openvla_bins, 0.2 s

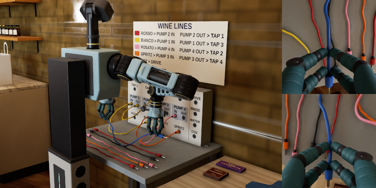R 70 198 1670, -5 99 13, 55 -8 83, 0, tips 19 -7 132, 19 10 132, -19 10 132, -19 -9 132. L -214 135 1942, -12 98 16, -83 -1 -55, 1, tips 19 8 132, 19 -9 132, -19 -10 132, -19 10 132. Base. Camera 663, 1 -98 -21

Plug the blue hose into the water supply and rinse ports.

136 117 136 132 102 121 0 128 128 128 128 128 128 128 128 128 128 128 128 151 121 108 131 148 130 0 128 129 129 128 124 131 128 124 130 128 132 130 128 128 128
